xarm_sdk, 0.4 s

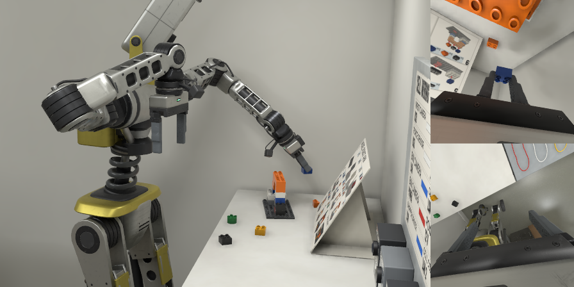R 270 -240 370, 0 0 -100, 0 -100 0, 110. L 387 574 137, 49 33 -80, -55 84 1, 31. Base. Camera 958 -1530 687, -39 89 -21, 91 41 1
right.set_servo_cartesian([269.8, -239.8, 369.7, 180.0, 0.0, 0.0])
right.set_gripper_position(850)
left.set_servo_cartesian([386.9, 574.3, 136.8, 179.2, 36.4, -147.4])
left.set_gripper_position(236)
base.move(0.0, 0.0, 0.0)

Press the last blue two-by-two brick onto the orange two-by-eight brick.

right.set_servo_cartesian([270.0, -239.6, 369.6, 180.0, 0.0, 0.0])
left.set_servo_cartesian([315.8, 512.5, 169.3, 179.7, 36.0, -155.7])
left.set_gripper_position(151)
base.move(0.1, 0.0, 0.0)
